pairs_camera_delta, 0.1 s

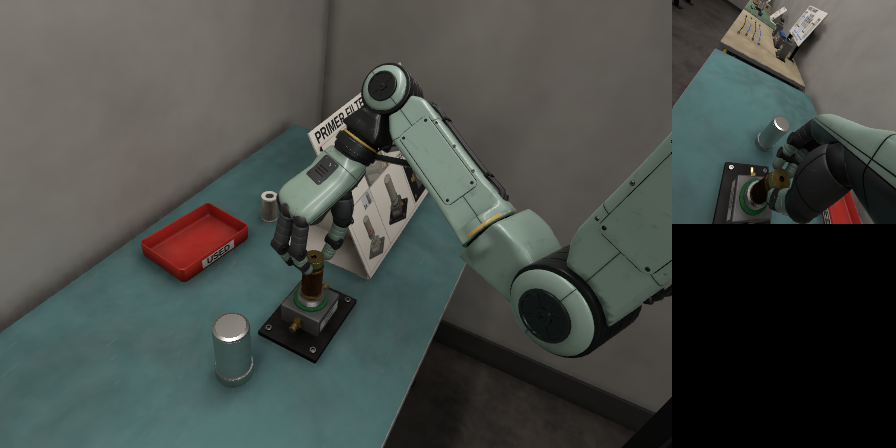R -34 48 714, -9 77 63, -83 29 -48, 25, tips 21 33 149, 33 76 150, 8 77 150, -13 52 68. Camera 636, 9 -77 -63

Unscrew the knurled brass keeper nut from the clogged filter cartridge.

position x=+0 y=+1 z=-1 rotation rx=-0.2 ry=+3.4 rz=+2.1 grip=-1 thumb thumb_x=+0 thumb_y=+1 thumb_z=+0 index index_x=+0 index_y=+0 index_z=+0 middle middle_x=+0 middle_y=+1 middle_z=+0 ring ring_x=+0 ring_y=+0 ring_z=+0
